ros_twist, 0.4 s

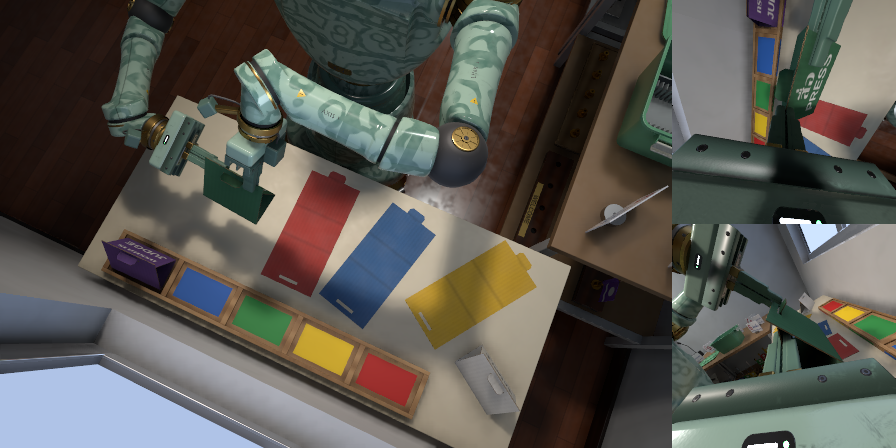R 518 -80 204, 9 100 -1, 95 -9 -30, 1. L 528 -5 242, 48 -2 -88, -87 8 -48, 1. Base. Camera 712 240 1062, -21 -9 -97, -42 91 0

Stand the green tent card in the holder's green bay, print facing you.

right_twist: {linear: {x: 0.000, y: -0.001, z: 0.001}, angular: {x: 0.01, y: 0.00, z: -0.01}}
right_gripper: {position: 0.014}
left_twist: {linear: {x: 0.000, y: 0.000, z: 0.000}, angular: {x: 0.00, y: 0.00, z: 0.00}}
left_gripper: {position: 0.000}
cmd_vel: {linear: {x: 0.000, y: 0.000}, angular: {z: 0.000}}
